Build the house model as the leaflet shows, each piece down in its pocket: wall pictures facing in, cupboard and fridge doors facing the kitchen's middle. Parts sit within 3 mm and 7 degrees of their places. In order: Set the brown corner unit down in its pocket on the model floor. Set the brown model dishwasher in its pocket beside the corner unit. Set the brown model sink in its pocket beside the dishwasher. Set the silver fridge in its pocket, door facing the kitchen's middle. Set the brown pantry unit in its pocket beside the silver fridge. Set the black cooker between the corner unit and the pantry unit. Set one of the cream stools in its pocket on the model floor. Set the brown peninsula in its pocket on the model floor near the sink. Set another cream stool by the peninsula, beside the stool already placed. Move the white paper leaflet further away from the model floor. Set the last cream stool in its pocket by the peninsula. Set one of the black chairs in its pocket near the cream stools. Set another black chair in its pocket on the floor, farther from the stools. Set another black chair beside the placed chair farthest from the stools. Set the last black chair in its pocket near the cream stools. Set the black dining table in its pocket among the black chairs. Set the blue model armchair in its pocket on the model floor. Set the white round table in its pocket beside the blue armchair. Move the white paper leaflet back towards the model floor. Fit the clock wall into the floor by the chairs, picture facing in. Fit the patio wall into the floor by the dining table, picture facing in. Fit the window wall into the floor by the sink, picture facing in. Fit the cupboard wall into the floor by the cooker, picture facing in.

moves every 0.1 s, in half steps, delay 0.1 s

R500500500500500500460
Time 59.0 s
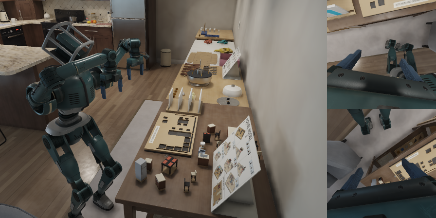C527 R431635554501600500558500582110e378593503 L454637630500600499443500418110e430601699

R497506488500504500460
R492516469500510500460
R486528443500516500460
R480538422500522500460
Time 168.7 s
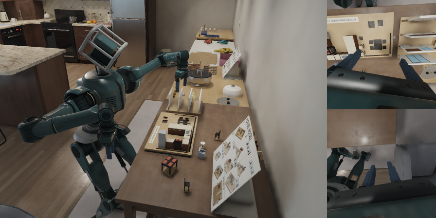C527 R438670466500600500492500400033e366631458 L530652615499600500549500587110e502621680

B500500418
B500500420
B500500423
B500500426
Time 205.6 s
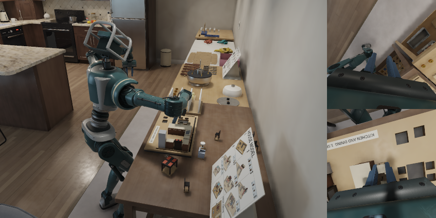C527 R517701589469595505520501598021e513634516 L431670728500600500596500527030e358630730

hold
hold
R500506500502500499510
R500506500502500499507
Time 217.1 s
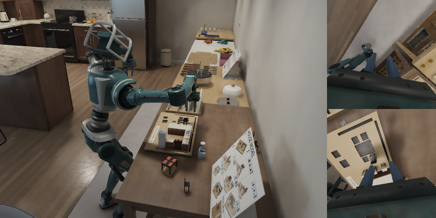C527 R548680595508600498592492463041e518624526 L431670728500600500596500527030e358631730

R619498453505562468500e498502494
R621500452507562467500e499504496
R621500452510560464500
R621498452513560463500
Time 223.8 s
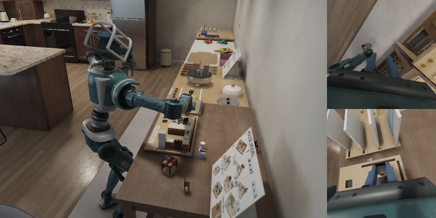C527 R543694623514571569598500479024e512637516 L431670728500600500596500527030e358631730

R500500500
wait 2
R503514501
R503524503
R503526501
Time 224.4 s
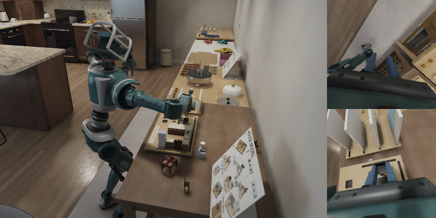C527 R543694623514571569598500479024e513637516 L431670728500600500596500527030e358631730

R501518502499502498500
R500516500
R500512500
R500508500
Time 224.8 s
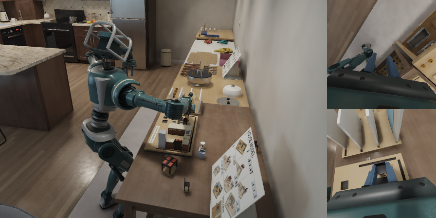C527 R543698623515571568598499479024e514638517 L431670728500600500596500527030e358631730

hold
hold
hold
R502510499
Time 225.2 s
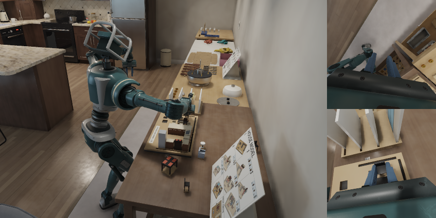C527 R543700623515571568598499479024e514638517 L431670728500600500596500527030e358631730

R500514500
R500512500
hold
hold
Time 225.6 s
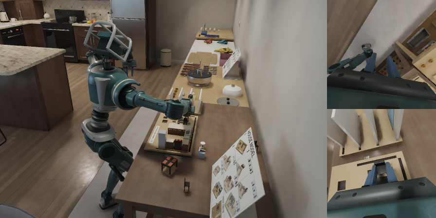C527 R543702623515571568598499479024e514639518 L431670728500600500596500527030e358631730

R500502500500500500512
hold
hold
hold
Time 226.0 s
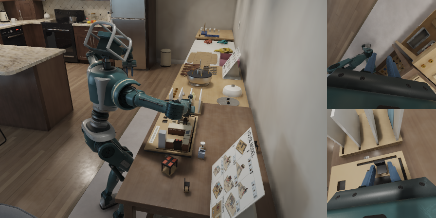C527 R543702623515571568598499479036e514639518 L431670728500600500596500527030e358631730

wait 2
R497480482500500500505
R492460464
R490442452
R497436448
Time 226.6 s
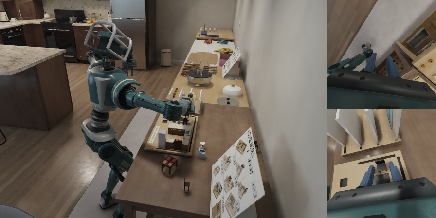C527 R542698620516571568598499478041e511639514 L431670728500600500596500527030e358631730

R527450438496512500500
R561474425494526500500
R585494415494536500500
R593506408495538498500
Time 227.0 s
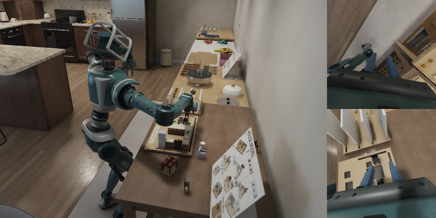C527 R547688606522573565595499470041e501640504 L431670728500600500596500527030e358631730

R594510405497540497500
R592510406497540497500
R592508406499540496500
R594508405502540493500
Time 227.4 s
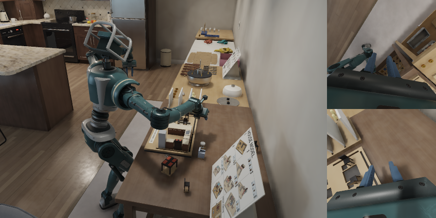C527 R566690586540574554583496444041e496642500 L431670728500600500596500527030e358631730

R592508406503538490500e490506495
R592508406505538490500e496506500
R592506406506538489500e503502503
R591506404508538488500e509498507
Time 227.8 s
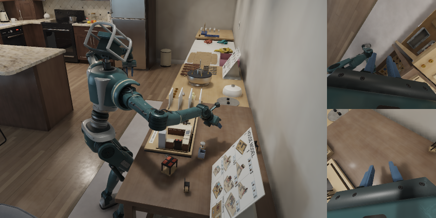C527 R586691566557570542564494423041e494643499 L431670728500600500596500527030e358631730

R589506405510536487500
R590506407512536487500
R589506409513534484500
R584506418513530484500
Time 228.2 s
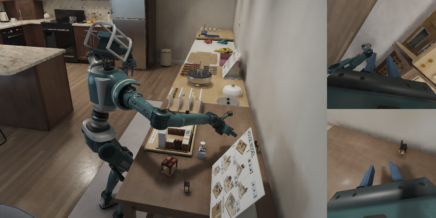C527 R605692545573562529541495409041e497642501 L431670728500600500596500527030e358631730

R569510441510522487500
R553512466508514493500e536494531
R532508488503506497500e526494522
Re510496509
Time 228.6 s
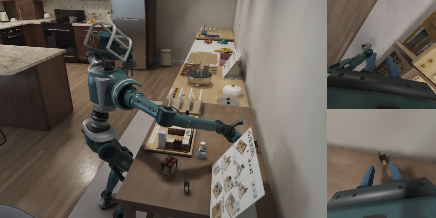C527 R619694532582554521525500403041e504641507 L431670728500600500596500527030e358631730

hold
hold
hold
R507508502500496500500
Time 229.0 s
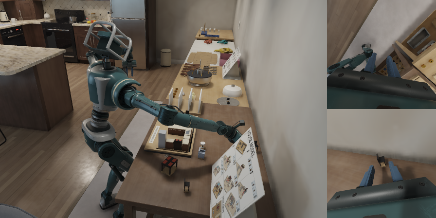C527 R620695532582553520524500403041e506641508 L431670728500600500596500527030e358631730

R517516504500494500500
R529522508
R537524511
R539528513
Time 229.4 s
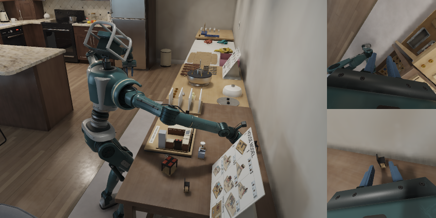C527 R624697532582553523527500404041e509643512 L431670728500600500596500527030e358631730

R539528513
R537526511
R532522509
R519514505
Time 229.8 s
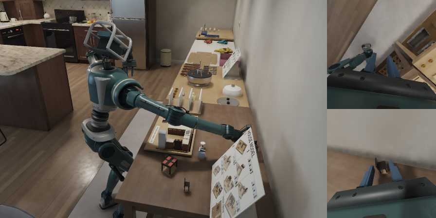C527 R632703535582553523527500404041e516650522 L431670728500600500596500527030e358631730

hold
hold
hold
R500500500500500500494
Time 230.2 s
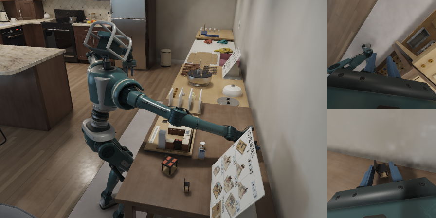C527 R635704536582553523527500404041e518652526 L431670728500600500596500527030e358631730

hold
R500500500500500500494
R500500500500500500494
R500500500500500500494
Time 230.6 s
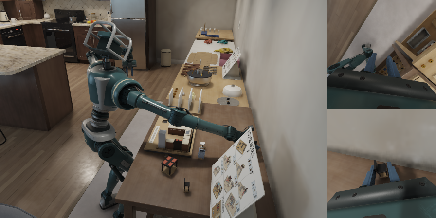C527 R635704536582553523527500404032e518652526 L431670728500600500596500527030e358631730

R500500500500500500494
R500500500500500500494
hold
hold
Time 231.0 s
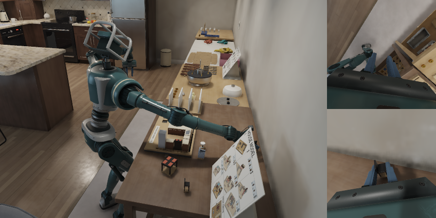C527 R635704536582553523527500404024e518652526 L431670728500600500596500527030e358631730

R500500500500500500494
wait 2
R500476500
R496452501
R479434502
R461428505
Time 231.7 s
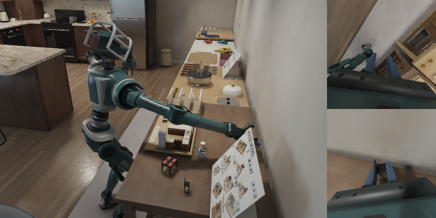C527 R634698536582553522527500404024e518649524 L431670728500600500596500527030e358631730

R446428506
R442434510
R438434511
R432426512500498500500
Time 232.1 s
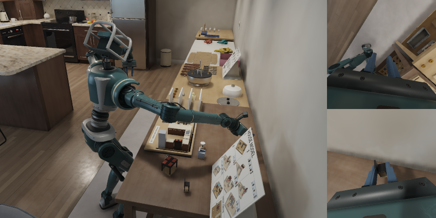C527 R624685537582553522527500404024e508639511 L431670728500600500596500527030e358631730

R425418512
R425414510
R431420510e454530471
R443434507e467528481
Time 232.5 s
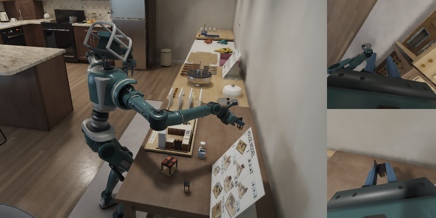C527 R607667540582553523527500404024e495642500 L431670728500600500596500527030e358631730

R457452506
R477474502
hold
hold
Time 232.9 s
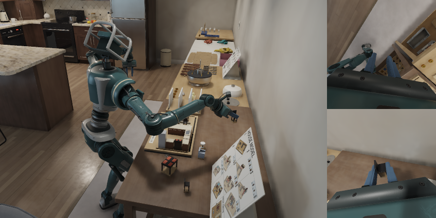C527 R600659541582553523527500404024e490647497 L431670728500600500596500527030e358631730

hold
hold
B500500499
B499500491
B498501478
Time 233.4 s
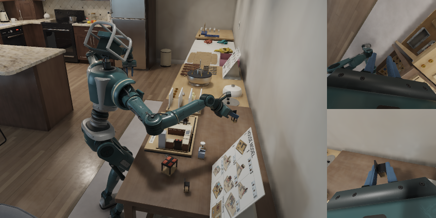C527 R600659541582553523527500404024e490647497 L431670728500600500596500527030e358631730

B497502463
B497503450
B496503440
B495503432
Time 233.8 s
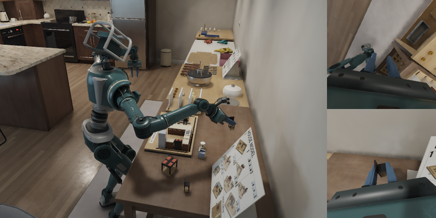C527 R591659523584553515517500402024e477647489 L442670725500600500598500518030e369631734

B495504427
B495504425
B495504426
B495503431
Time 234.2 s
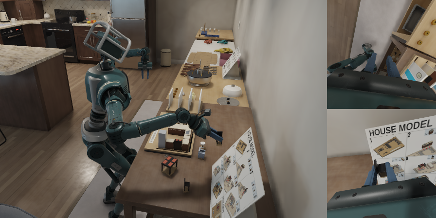C527 R568659487585553497497500400024e449647478 L464670716500600500600500497030e395631740

B496503438
B496503448
B497502461
B498501475
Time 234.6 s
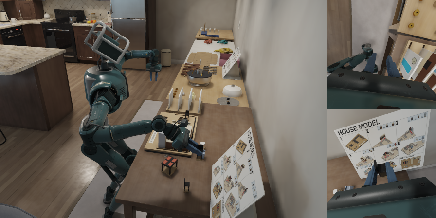C527 R539659458583553480477500403024e423647473 L483670703500600500597500477030e418631741

hold
hold
hold
hold
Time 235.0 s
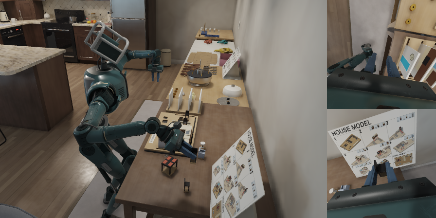C527 R534659454582553478474500403024e416647472 L485670701500600500597500474030e423631740

hold
R499502526
R499504556
R498508587
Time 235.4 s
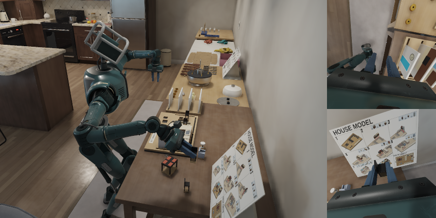C527 R534659458582553478474500403024e416647472 L485670701500600500597500474030e423631740

R499510606501498502500
R500510620
R497512624
R498512626500498500500
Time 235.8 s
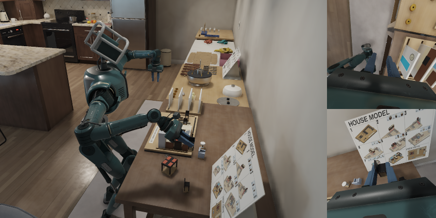C527 R534661477582553478474500403024e417645472 L485670701500600500597500474030e423631740

R498512626
R498512626501498502500
R498512626
R499512623e587454519
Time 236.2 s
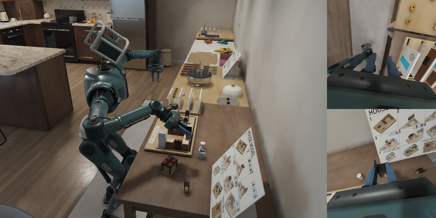C527 R534663507582553479475499403024e428640472 L485670701500600500597500474030e423631740

R498512626500498500500e598446530
R497508624500498500500e605446543
R497512624e610450556
R498512626501498502500e614456571
